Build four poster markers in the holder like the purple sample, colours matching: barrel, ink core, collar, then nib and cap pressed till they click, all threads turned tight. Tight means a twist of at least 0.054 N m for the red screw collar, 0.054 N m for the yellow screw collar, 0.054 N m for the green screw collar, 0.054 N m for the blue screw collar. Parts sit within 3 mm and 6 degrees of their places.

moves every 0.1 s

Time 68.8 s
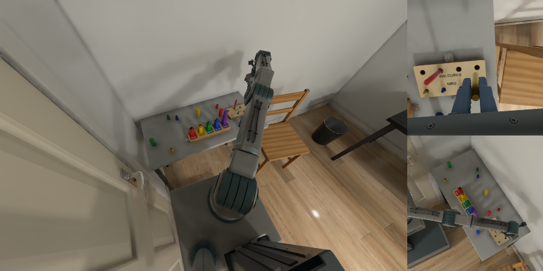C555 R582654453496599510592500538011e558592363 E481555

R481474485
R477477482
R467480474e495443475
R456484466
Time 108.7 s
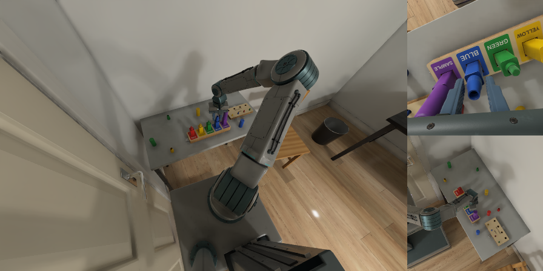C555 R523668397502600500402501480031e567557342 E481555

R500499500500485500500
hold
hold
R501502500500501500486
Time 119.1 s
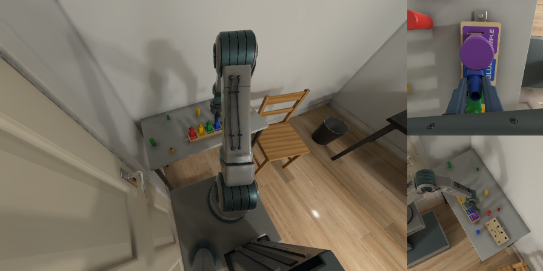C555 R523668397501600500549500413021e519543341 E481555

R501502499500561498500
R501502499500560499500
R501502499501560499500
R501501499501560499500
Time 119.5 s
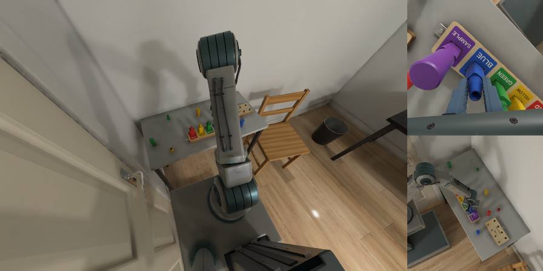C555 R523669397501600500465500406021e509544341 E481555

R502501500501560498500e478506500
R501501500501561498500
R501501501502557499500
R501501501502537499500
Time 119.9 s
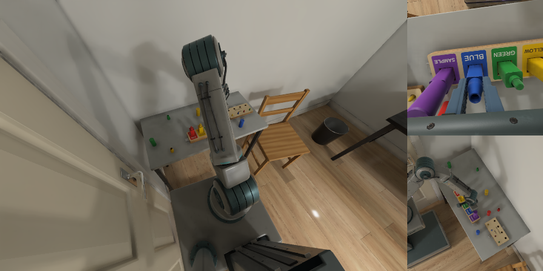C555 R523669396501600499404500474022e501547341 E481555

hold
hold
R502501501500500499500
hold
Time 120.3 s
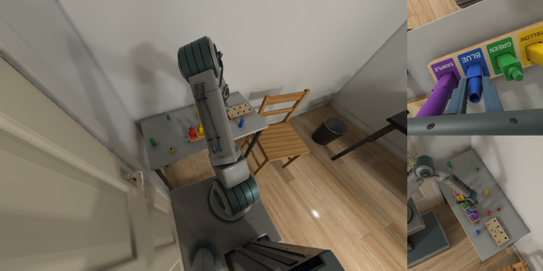C555 R523669396501600500401501487021e499548341 E481555

R502501501500500499513
hold
R501501500
hold
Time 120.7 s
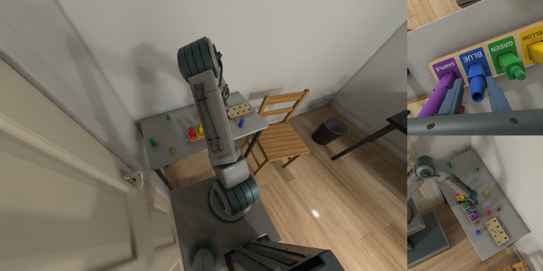C556 R524669397501600499401501487034e499548341 E481555

hold
hold
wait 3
R499500499
hold
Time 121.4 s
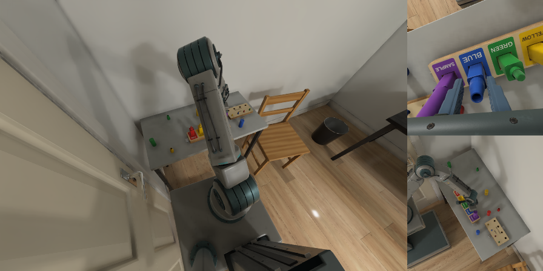C555 R523669396502600500401502487034e498548341 E481555

hold
hold
R501490500
R500477500500499500506
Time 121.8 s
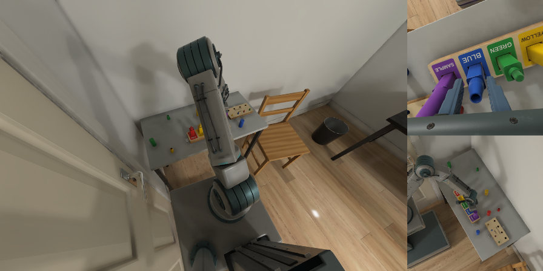C556 R523668396502600499401502487034e498547340 E481555

R500459500500495500500
R496448502500488500500
R484447505500474500500
R469458509500461500500
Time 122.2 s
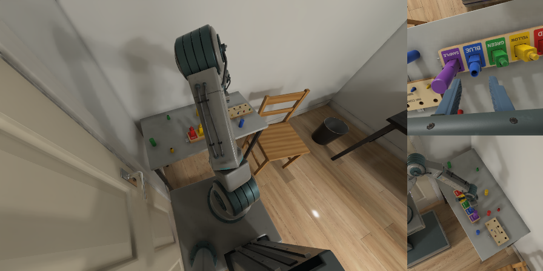C555 R522651397502600500403502475040e500538330 E481555

R456480512499453500500
R451501513499450501500
R452515513499449501500
R456519512499450501500
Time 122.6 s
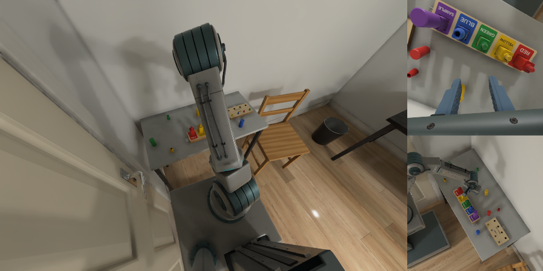C556 R502646402501600501448501415040e498538330 E481555

R458520511499450501500
R459520511499449501500
R460519510500449501500
R461519510500449501500
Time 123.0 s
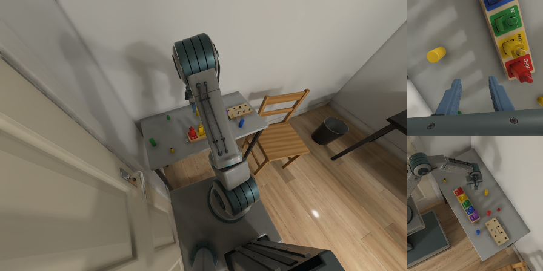C556 R487653406500600500509500400040e496545337 E481555

R461519510500449501500
R460520511499449501500
R459520511499449500500
R458521511500449500500
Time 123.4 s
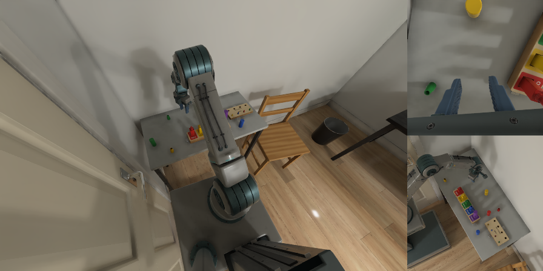C555 R471661411500600500574500432040e494554345 E481555

R456522511500449501500
R454523512500450501500
R451525513500453501500
R450525513500457500500
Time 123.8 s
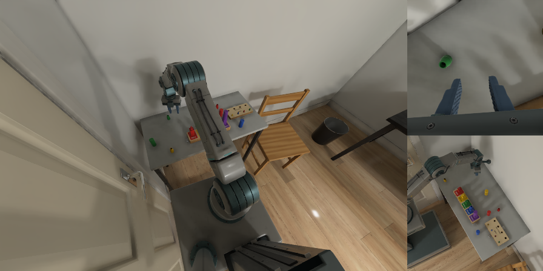C555 R450671417500600500600500506040e488569352 E481555

R459520510500468500500
R472514507500480500500
R487506504501491501500
hold
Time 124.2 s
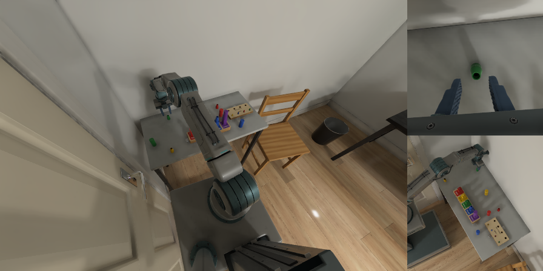C555 R437677420501600499592500538040e482582356 E481555

hold
hold
hold
hold
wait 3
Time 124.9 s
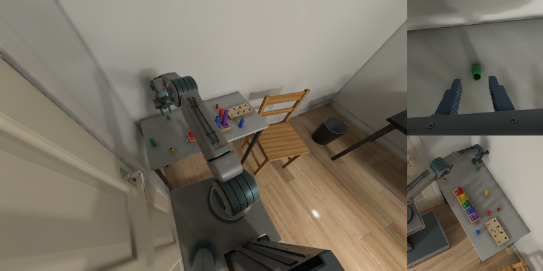C555 R437678420500600500592500539040e483582356 E481555

R501507501
R502515502
R502524502
R501527501
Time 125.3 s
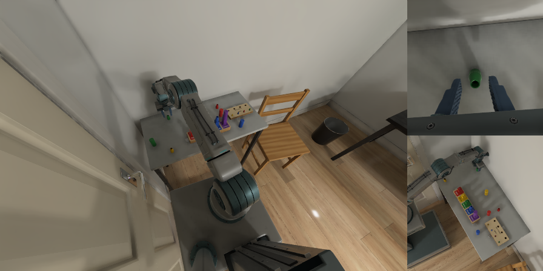C555 R437685421500600500592500539040e482585357 E481555

R501525500
R500517500
R500508500500500500500
hold
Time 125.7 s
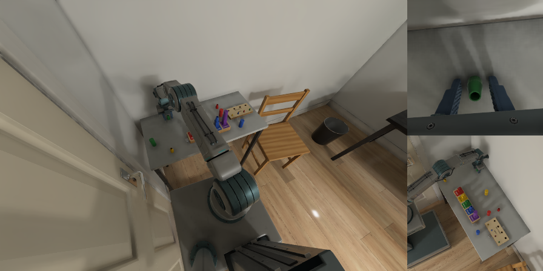C555 R437691421500600500592500539040e481591358 E481555

hold
R500499500500500500477
hold
hold
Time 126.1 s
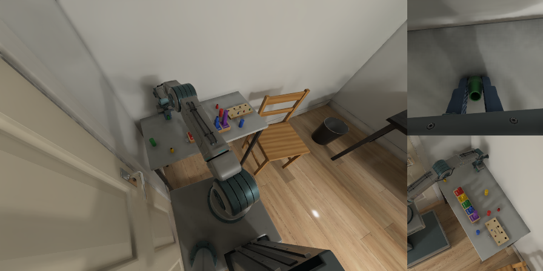C555 R437691421500600500592500539021e481591358 E481555

hold
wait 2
R502489499500496500500
R507478497499489501500
R522471491499474502500
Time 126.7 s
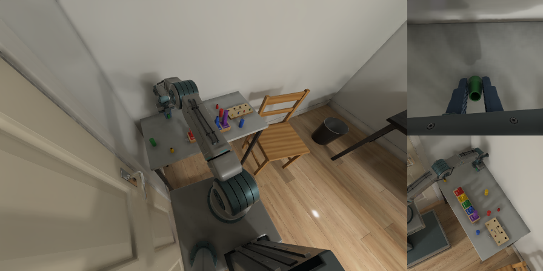C555 R439685420499600500587501548021e483587357 E481555

R537472485498459502500e540456502
R543475482498450502500e547459502
R542480481497447502500
R540485482497446501500
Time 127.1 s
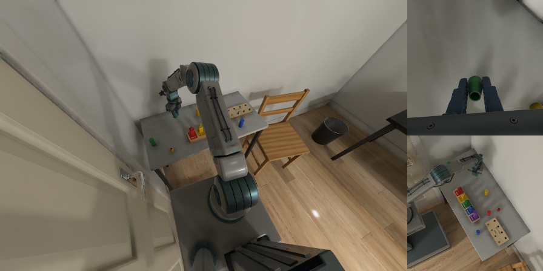C555 R454676413498600497543504590021e500570358 E481555

R538486483497446501500
R537486484496446500500
R536486485496447499500
R536486486497447499500
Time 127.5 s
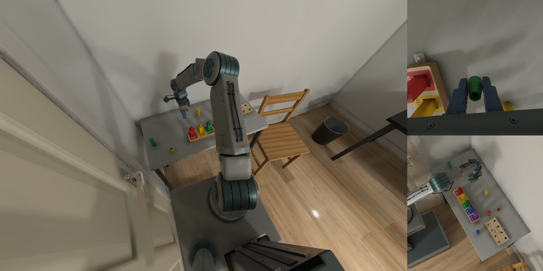C555 R470671407503600492469508595021e515563357 E481555

R536486485498446499500
R536486485498446499500
R537486486498447498500
R539486486498447497500
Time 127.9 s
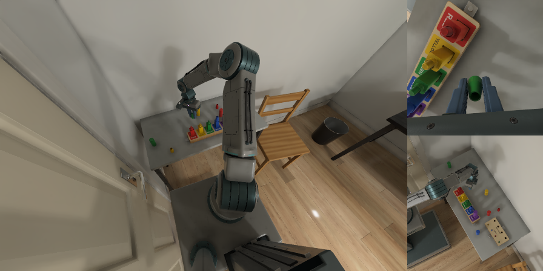C556 R487664400512599495408513538021e528555352 E481555

R540485485499447497500e534481482
R543483484500448498500
R545484484500452498500
R537493486500463498500
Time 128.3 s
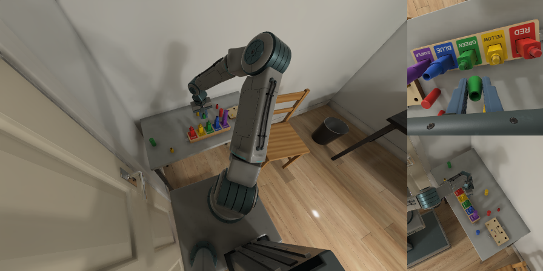C555 R505658393516599505406517469021e542546343 E481555

R525503490500475499500
R512506495500487500500
hold
hold
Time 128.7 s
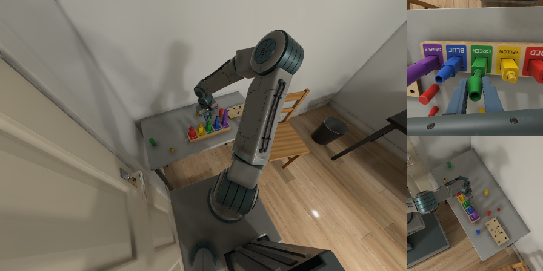C555 R510660391515599508413517454021e547544339 E481555

hold
R500506500500500499500
R501511500501500499500
R500513500
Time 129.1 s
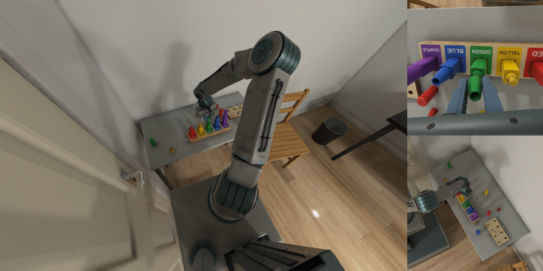C556 R510663391516598509413518454021e546545341 E481555

R500511500
R499509499
R499508500
R501505500
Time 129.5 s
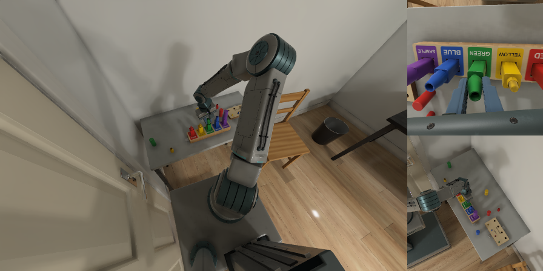C555 R510666391516598509413518454021e545547343 E481555

R503501501
R503501502500500501500
R502501502499500502500
R501502501497500506500
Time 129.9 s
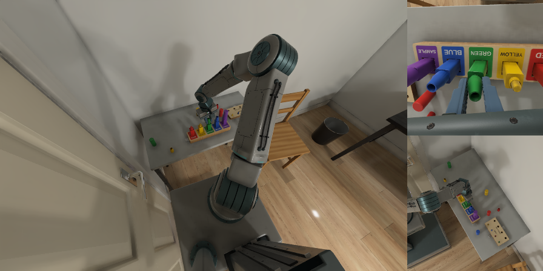C555 R510666391514599508413516454021e547548343 E481555

R501502500495500509500
R500503500495500510500
R499502500496500509500
R499501500497500505500
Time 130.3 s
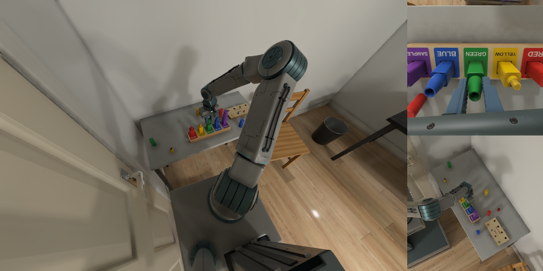C555 R510667391502600502412503453021e555551343 E481555

hold
hold
hold
R500501499500525501500
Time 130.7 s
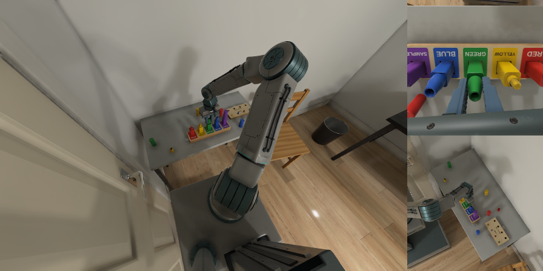C555 R510667391501600501411501455021e556552343 E481555

R500501499500549501500
R499501499500561500500
R499501500499562500500
R500501500499562500500
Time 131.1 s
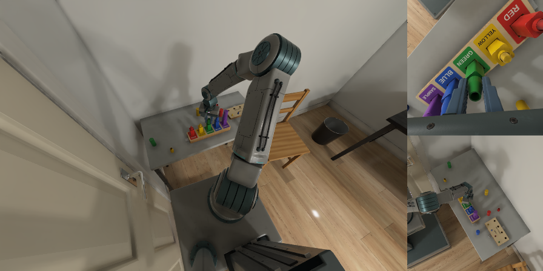C555 R510667391501600501408500539021e548547342 E481555

R500501500500562500500
R500501500500562500500
R500501500500562500500
R500501500500562500500
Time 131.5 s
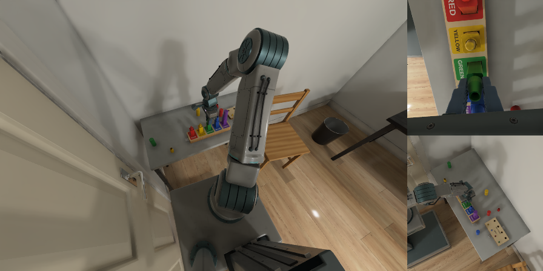C555 R510667391501600501472499596021e537543341 E481555

R500502500500563500500
R501502500500563500500
R501502500500562500500
R501502500500562500500
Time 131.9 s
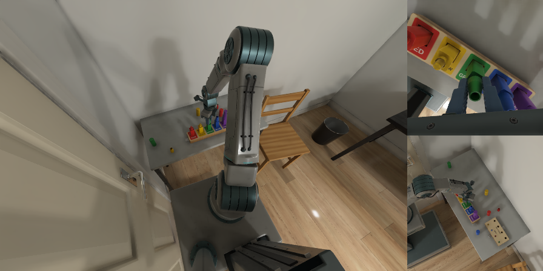C555 R510667391500600501548499588021e528541339 E481555

R501502500500562500500
R501502500500562500500
R501502500500562499500e480499499
R501502500500562499500
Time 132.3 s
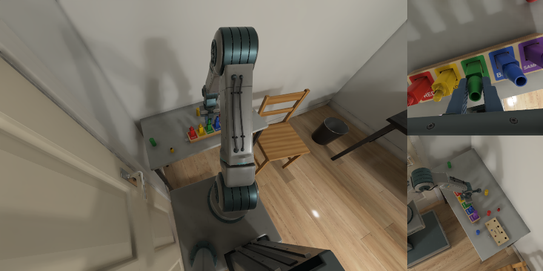C555 R510667391500600501598500518021e519540338 E481555

R501502500500562499500
R501502500500562499500
R501502500500562499500
R501502500501562499500
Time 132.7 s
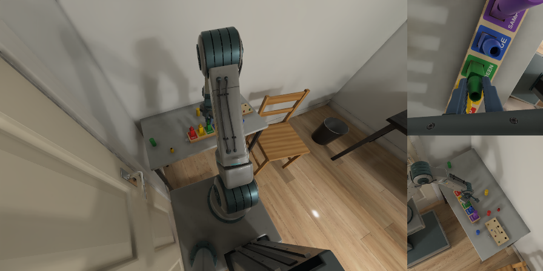C555 R510668391500600500568500427021e511541337 E481555

R502502499501562499500
R501502499500562499500
R501501500500562499500
R501501500500562499500
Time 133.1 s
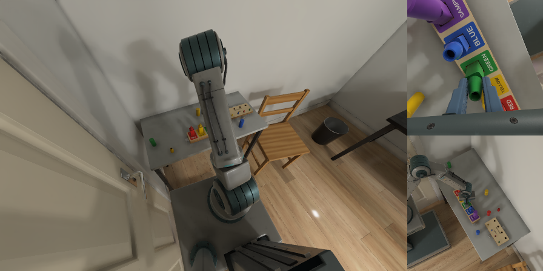C555 R510668391500600500486500401021e501542336 E481555

R501501500501562499500
R501501500501562499500
R502501500501562499500
R502501500501562499500
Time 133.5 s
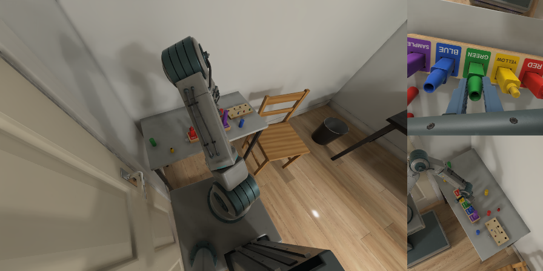C555 R510668391500600500421500439021e491546335 E481555

R501501500501558499500
R501501501501538499500
R501501501501515499500
hold
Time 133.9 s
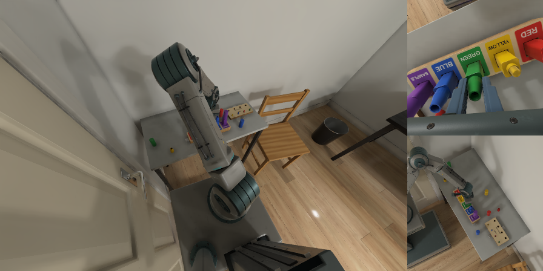C555 R510668391500600500400500491021e484549334 E481555

R502501500
R502501500500500499510
hold
R501500500
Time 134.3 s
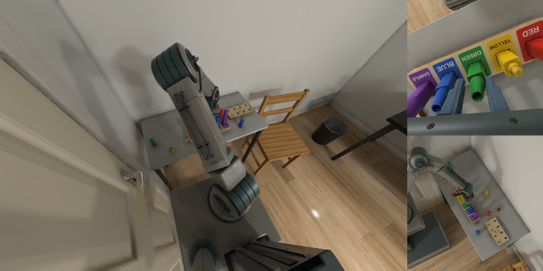C556 R510668391500600500400500491031e484549334 E481555

hold
R499499499500495500500
R500500500500475500500
R500501500500452500500
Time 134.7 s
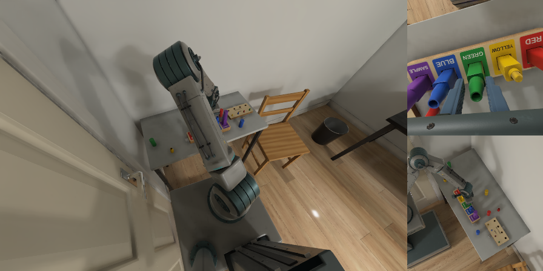C555 R510668391500600500403501478031e485548334 E481555

R501500500499440500500
R500500500499438500500
R499500500499438500500
R500500500499438500500
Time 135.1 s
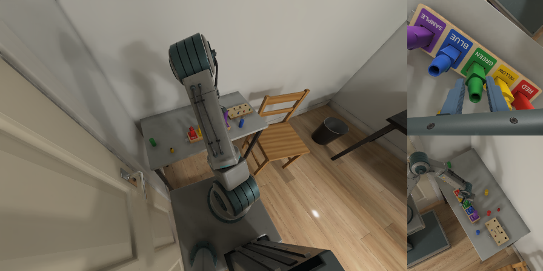C555 R510668391501600501454501411031e495544335 E481555

R500500500499438501500
R500500500499438501500
R500500500499438500500
R500500500500438500500
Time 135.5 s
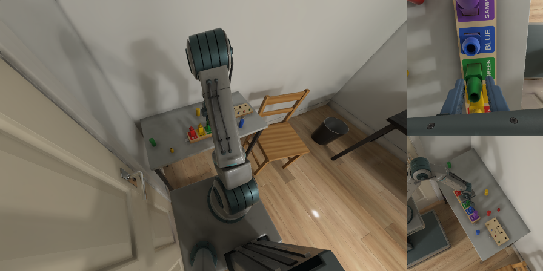C555 R510668391501600501550500414031e504541337 E481555

R499500500500438500500
R500500500499438500500
R500500500499438500500
R500500500499438500500
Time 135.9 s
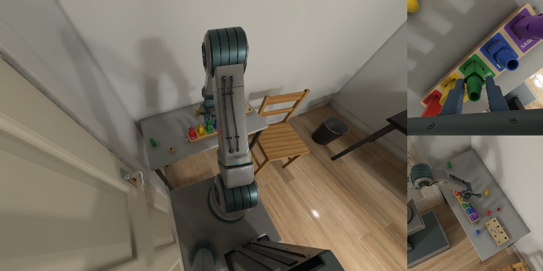C555 R510668391501600501597499474031e514540338 E481555

R500500500499438501500
R500500500499438501500
R500500500500438500500
R499500500500438500500
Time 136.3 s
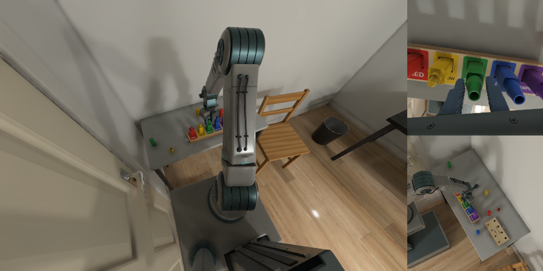C556 R510668391501600501574499567031e523541339 E481555

R499500500500438500500
R500500500500438500500
R500500500500438500500
R500500500500439500500e528507504
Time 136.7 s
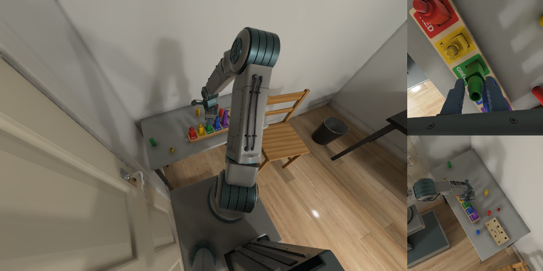C555 R510668391501600501494499600031e532542340 E481555

R500500500500439500500
R500500500500438500500
R499500500500438500500
R500500500500438500500
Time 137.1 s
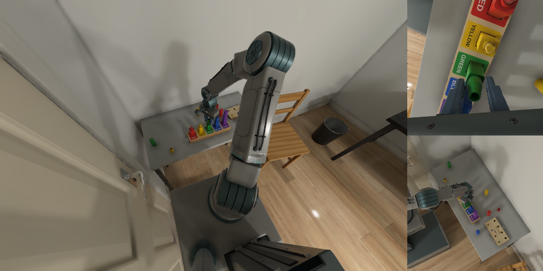C555 R510668391501600501419500558031e543545342 E481555

R501500500500438500500
R500500500500438500500
R499500500500438500500
R500500500500442500500
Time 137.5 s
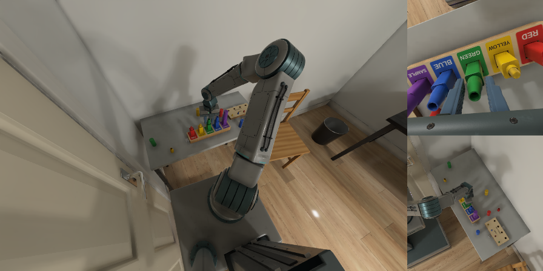C555 R510668391501600501401501484031e553550343 E481555

R500500500500463500500
R500500500500485500500
hold
hold
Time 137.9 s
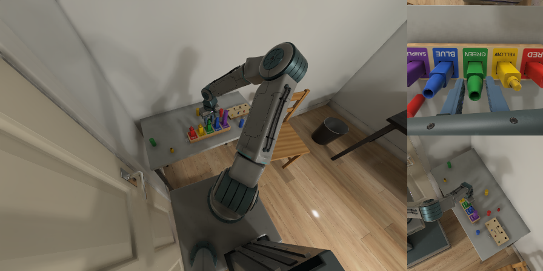C555 R510668391501600501412501452031e557553344 E481555

R500500500500501500486
hold
R500500499
hold
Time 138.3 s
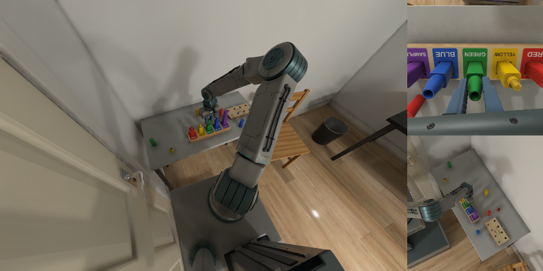C555 R510668391501600501412501453021e556553344 E481555

R500500499500504501500
R500500500500524501500
R500500500499547500500
R500501500499560500500
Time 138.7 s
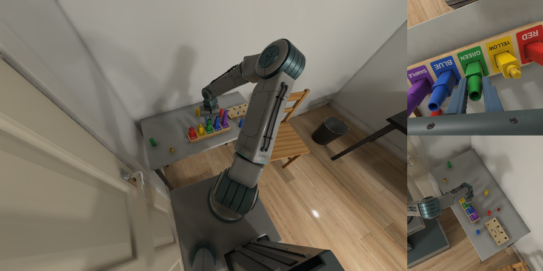C555 R510668391500600501401500484021e553550343 E481555

R500501500500562500500
R500501499500562500500
R500501499500562500500
R500501500499562500500
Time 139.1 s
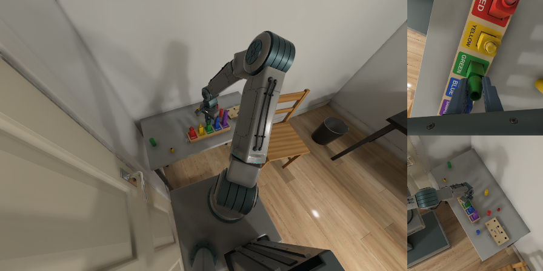C555 R510668391500600501434499575021e543545342 E481555

R500501500499562500500
R500501500500562500500
R500502499500562499500
R501502499500562499500
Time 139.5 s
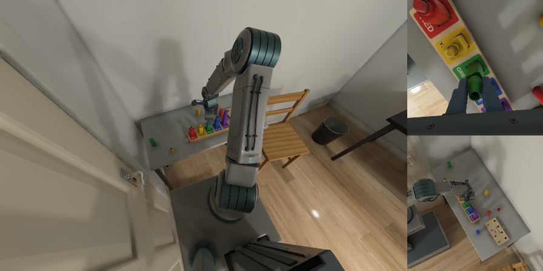C555 R510668391500600501505499600021e533542341 E481555

R501502500500562500500
R501502500500562500500
R501502500500562500500
R500502500500562500500
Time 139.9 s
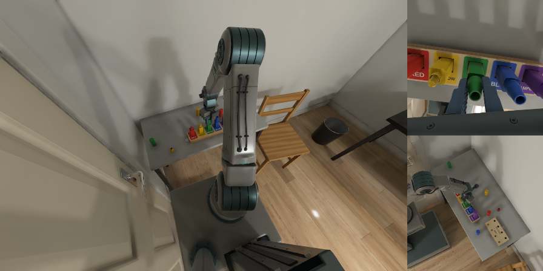C555 R510668391500600501587499550021e524541339 E481555

R501502499500562500500
R501502500500562499500
R501502500500562499500
R501502500500562499500e480502498
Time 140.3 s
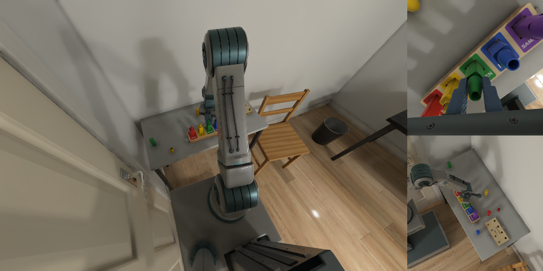C555 R510668391500600501597500474021e514541338 E481555

R502502500500563500500
R502502499500562500500
R501502499500562499500
R501502499500562499500
